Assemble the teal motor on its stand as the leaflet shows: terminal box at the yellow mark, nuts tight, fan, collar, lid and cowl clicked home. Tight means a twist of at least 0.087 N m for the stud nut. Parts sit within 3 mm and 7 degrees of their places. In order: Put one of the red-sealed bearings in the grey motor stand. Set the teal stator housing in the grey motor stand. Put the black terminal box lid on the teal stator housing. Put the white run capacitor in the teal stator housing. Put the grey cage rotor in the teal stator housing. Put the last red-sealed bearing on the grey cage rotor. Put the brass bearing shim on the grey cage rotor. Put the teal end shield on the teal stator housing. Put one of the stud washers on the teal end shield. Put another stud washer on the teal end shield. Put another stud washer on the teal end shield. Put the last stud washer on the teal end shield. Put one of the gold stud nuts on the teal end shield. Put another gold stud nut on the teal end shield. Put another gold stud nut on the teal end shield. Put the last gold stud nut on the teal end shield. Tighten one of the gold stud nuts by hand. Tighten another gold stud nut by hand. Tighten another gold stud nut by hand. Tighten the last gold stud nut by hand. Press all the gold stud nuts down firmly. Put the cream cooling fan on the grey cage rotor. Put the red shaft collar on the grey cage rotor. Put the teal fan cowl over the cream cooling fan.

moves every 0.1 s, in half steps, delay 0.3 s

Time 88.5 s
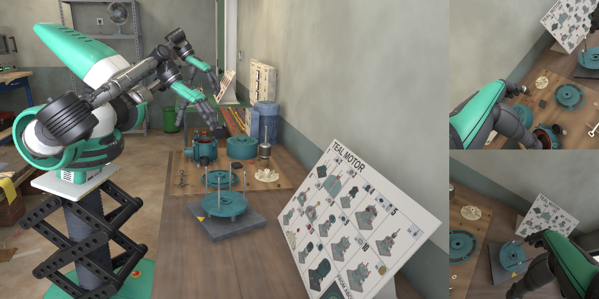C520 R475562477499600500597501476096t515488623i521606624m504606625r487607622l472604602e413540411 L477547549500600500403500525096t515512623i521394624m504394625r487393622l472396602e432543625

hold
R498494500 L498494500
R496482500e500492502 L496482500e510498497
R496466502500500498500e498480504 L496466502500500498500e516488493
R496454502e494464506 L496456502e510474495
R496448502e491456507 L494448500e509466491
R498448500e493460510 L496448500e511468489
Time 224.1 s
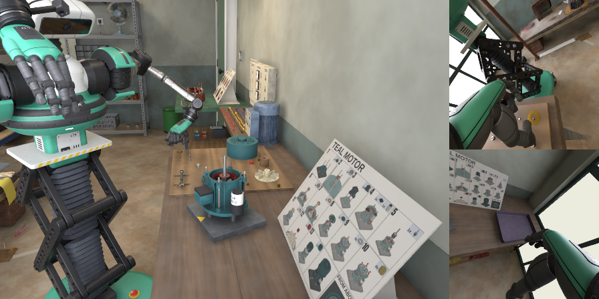C520 R419527390499600500580501440096t515488623i521606624m504606625r487607622l472604602e328518381 L444621595500600500585500553026t516481606i517425608m506456574r490460566l478461560e401526614

hold
L504512504500500498500
L508526507
L506532506
L502532502
L500526500
L500518500
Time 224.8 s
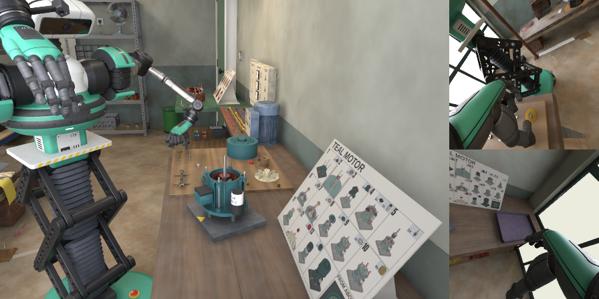C520 R419527390499600501580501440096t515488623i521606624m504606625r487607622l472604602e328518381 L445624596500600500585500553026t516481606i517425608m506456574r490460566l478461560e403527614

hold
L500502500
hold
hold
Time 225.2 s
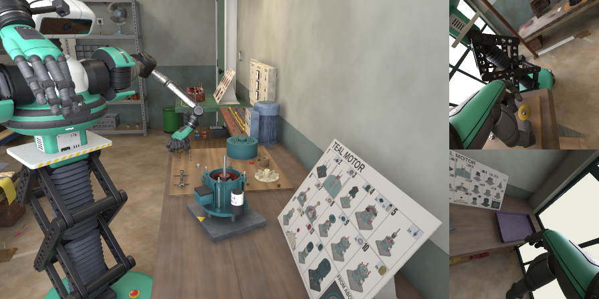C520 R419527390499600500580501440096t515488623i521606624m504606625r487607622l472604602e328518381 L445630596500600500585500553026t516481606i517425608m506456574r490460566l478461560e406529614

L498502498t501498500i500503500
L498504496t501496500i500505500
hold
Lt500497500i500504501
Li500504501
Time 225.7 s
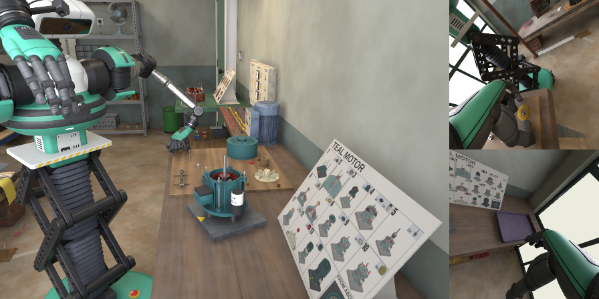C520 R419527390499600501580501440096t515488623i521606624m504606625r487607622l472604602e328518381 L445631596500600500585500553024t516480606i517427607m506456574r490460566l478461560e406529614

Li500504501
Lt500497500i500504501
Lt501496500i501504500
Lt501496500i501504500
Lt500501500i500504501
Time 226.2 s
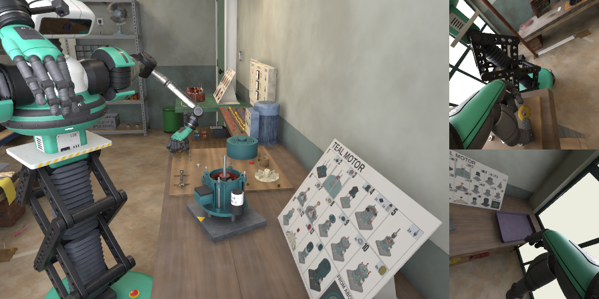C520 R419527390499600501580501440096t515488623i521606624m504606625r487607622l472604602e328518381 L445631596500600500585500553018t517477606i517432607m506456574r490460566l478461560e406529614

Lt500499500i499500500
Lt500497499i500502499m500500499r500500498l501500498
Lt500495499i500502499m500500497r500500497
Li500504499l501500497
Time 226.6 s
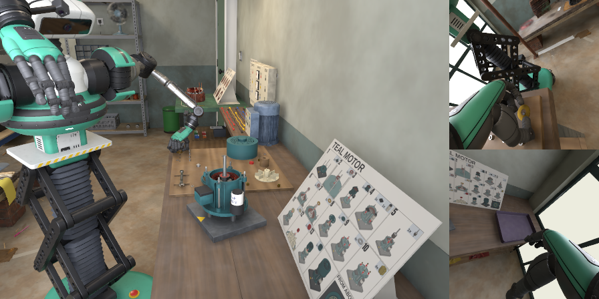C520 R419527390499600501580501440096t515488623i521606624m504606625r487607622l472604602e328518381 L445630596500600500585500553015t517475606i518435607m506456574r490460566l478461560e406529614

Lm500500497r500500497
L498502498i501505499m500500497r500500497l500500498
L498496498m500500497r500500497l500500498
L498488500
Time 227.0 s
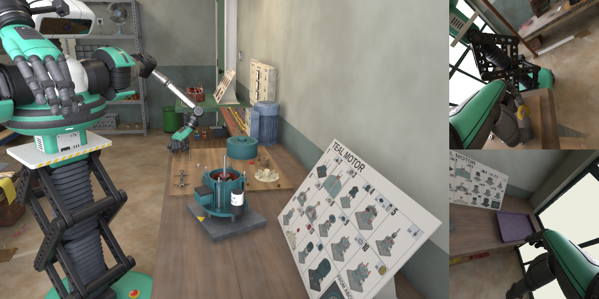C520 R419527390499600501580501440096t515488623i521606624m504606625r487607622l472604602e328518381 L445630596501600500585500553014t517474607i517434607m506456572r490460564l479461558e406529614

L498478500m500500497r500500497l500499498
L500468500
L500462500
L500464500m500499498r500499499l500499498e480492501
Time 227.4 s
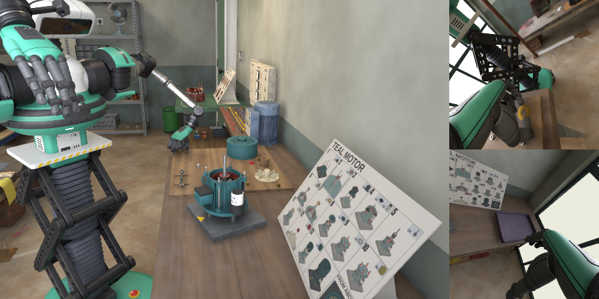C520 R420527390499600500580501440096t515488623i521606624m504606625r487607622l472604602e328518381 L445629596500600500585500553014t517474607i518435608m506456568r490460561l479461555e405529614

L500478500e484498501
L502492500
Lr499499499
L500500500
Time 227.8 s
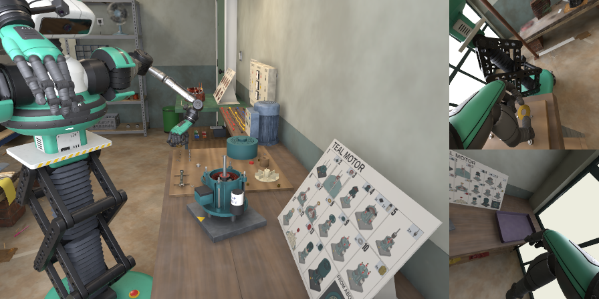C520 R419527390499600501580501440096t515488623i521606624m504606625r487607622l472604602e328518381 L445622596501600500585500553014t517474607i518435608m506456566r490460559l479459553e401526614

L500498496
L505494482502498500500
L512488465502496500500
L522482441500494500500
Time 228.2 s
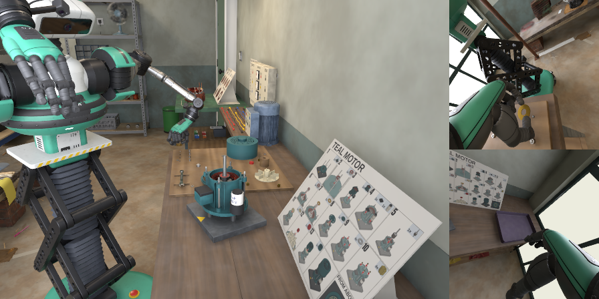C520 R419527390499600500580501440096t515488623i521606624m504606625r487607622l472604602e328518381 L445621596500600500585500553014t517474607i518435608m506455565r490459558l478459552e401526614

L531476424500492500500
L534472414500490500500
L534470410500490500500
L536470408500490500500e540518495
